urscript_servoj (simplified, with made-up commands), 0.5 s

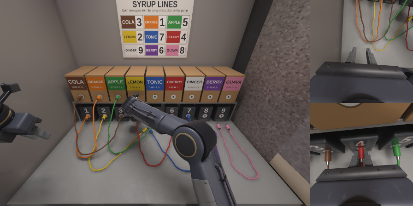R joints -38 56 3 54 -50 58 55, 648 110 58, 63 0 -77, 0 -100 0, 17. L joints -29 -21 -23 87 -28 86 -4, 342 387 217, 43 0 -90, 0 -100 0, 30. Torso joints 337. Base. Head 0 31. Camera 62 2 515, 86 0 -52, 0 -100 0
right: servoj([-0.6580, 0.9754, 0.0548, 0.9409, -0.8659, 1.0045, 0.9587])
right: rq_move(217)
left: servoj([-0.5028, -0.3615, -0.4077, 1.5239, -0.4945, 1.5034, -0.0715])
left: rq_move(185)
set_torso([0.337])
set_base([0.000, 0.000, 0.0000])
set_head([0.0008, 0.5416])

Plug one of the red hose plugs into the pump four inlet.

right: servoj([-0.6581, 0.9761, 0.0551, 0.9394, -0.8655, 1.0064, 0.9579])
right: rq_move(186)
set_head([-0.0004, 0.5437])
